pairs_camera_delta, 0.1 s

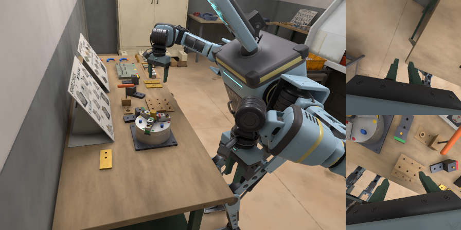R -79 -194 1175, -9 85 52, -86 -33 39, 80. L 172 172 654, -7 85 53, -48 -49 73, 26. Base. Camera 661, 8 -85 -53

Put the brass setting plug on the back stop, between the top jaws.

R: position x=+1 y=-26 z=+51 rotation rx=+0.3 ry=+0.2 rz=-0.1 | L: position x=+0 y=+0 z=+0 rotation rx=-0.1 ry=+0.0 rz=+0.0
